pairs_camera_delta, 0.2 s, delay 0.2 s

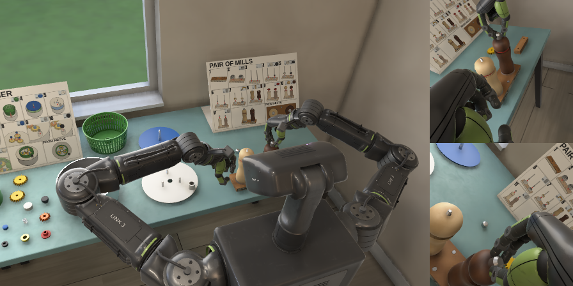R 208 -4 1353, -6 74 67, -61 -56 56, 8, tips 14 35 124, 24 58 125, 5 58 125, -10 42 56, -22 42 51. L 46 107 1167, 30 81 51, -41 59 -69, 13, tips 18 -27 107, 17 -67 108, 6 -44 74, -10 -40 66, -22 -39 59. Base. Camera 1079, 6 -74 -67

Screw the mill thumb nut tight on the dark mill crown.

R: position x=+0 y=+3 z=+4 rotation rx=-2.9 ry=+37.5 rz=+34.3 grip=-8 thumb thumb_x=+3 thumb_y=+18 thumb_z=-6 index index_x=-2 index_y=-9 index_z=-3 middle middle_x=+1 middle_y=-8 middle_z=-3 ring ring_x=+0 ring_y=+0 ring_z=+0 little little_x=+0 little_y=+0 little_z=+0 | L: position x=+0 y=+0 z=+0 grip=-1 thumb thumb_x=-1 thumb_y=+0 thumb_z=-1 index index_x=+0 index_y=+0 index_z=+0 middle middle_x=+0 middle_y=+0 middle_z=+0 ring ring_x=+0 ring_y=+0 ring_z=+0 little little_x=+0 little_y=+0 little_z=+0 | base forward=+0 left=+0 turn_left=+0.0
